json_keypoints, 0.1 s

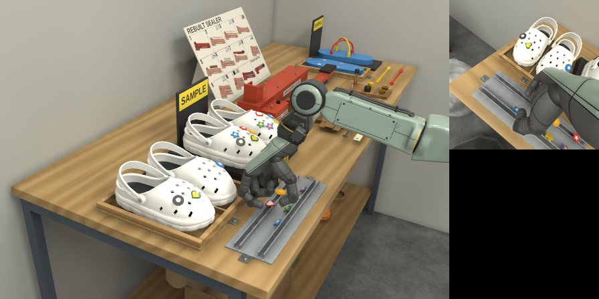R 516 177 20, -36 10 -93, 90 30 -32, 21, tips 22 28 129, 22 84 131, 8 52 90, -13 49 79. Base. Camera 76 963 644, 52 -71 -47, -80 -60 2
{"arm": {"points": [560.0, 165.2, 131.7, 497.9, 171.0, 27.1, 535.1, 183.5, 13.9], "thumb": [22.5, 28.0, 129.1], "index": [22.4, 84.4, 130.5], "middle": [8.2, 52.5, 89.6], "ring": [-13.2, 48.7, 79.4]}, "base": [0.0, 0.0, 0.000]}

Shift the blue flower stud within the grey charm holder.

{"arm": {"points": [565.5, 166.1, 130.4, 500.7, 167.4, 27.2, 535.6, 186.0, 14.0], "thumb": [22.6, 28.2, 129.1], "index": [23.1, 84.1, 130.5], "middle": [8.2, 52.5, 89.4], "ring": [-13.1, 48.7, 79.2]}}
